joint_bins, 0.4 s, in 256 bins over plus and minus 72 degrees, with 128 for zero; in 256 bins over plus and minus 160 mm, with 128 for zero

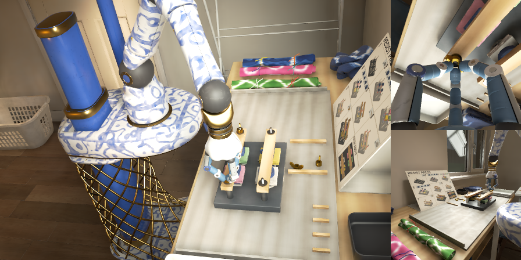R joints 18 30 -30 108 19 47 -64, 386 -297 112, 0 -1 -100, 99 11 0, 5, tips 0 -14 143, 12 8 143, -3 1 138. Torso joints 521. Base. Camera 603 -1027 830, -29 76 -58, 96 23 -18

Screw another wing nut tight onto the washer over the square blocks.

116 132 110 130 142 131 186 17 128 128 128 129 128 129 128 128 128 128 128 128 128
